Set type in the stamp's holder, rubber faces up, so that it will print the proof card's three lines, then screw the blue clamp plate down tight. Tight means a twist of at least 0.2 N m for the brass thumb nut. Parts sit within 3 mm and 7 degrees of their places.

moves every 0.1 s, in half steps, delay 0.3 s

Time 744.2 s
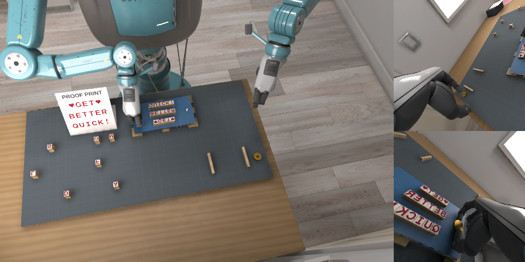C564 R460711362501600500500500400010t512530606i524564609m507545563e387662377 L552672362500600500520500598022t515479624i515427625m506457574e596617446

R498508500500514502500
R500508500500510502500t510517492i503483491
R500508500500510500500
R504508499500508500500
R510508499500506500500t501517492
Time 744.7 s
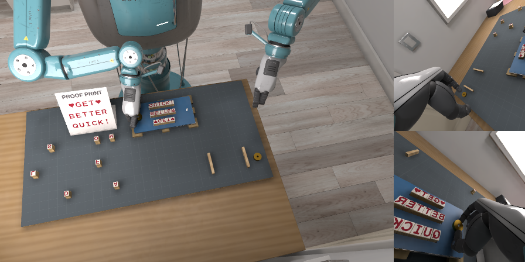C564 R460711362501600500485500401010t513530606i518564608m507545563e391665379 L552672362500600500520500598022t515479624i515427625m506457574e596617446

hold
hold
hold
hold
R502500498500500500500
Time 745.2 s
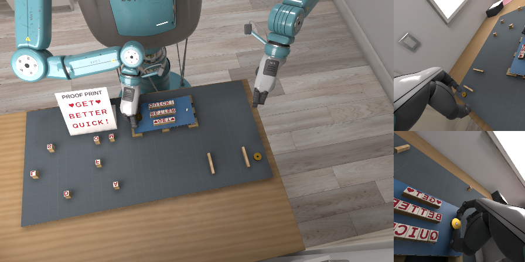C564 R459711362500600499477499403010t517529606i527563608m507545563e392666379 L551672362500600500520500598022t515479624i515427625m506457574e596617446

hold
R502502498
hold
R500500500500500500500
hold
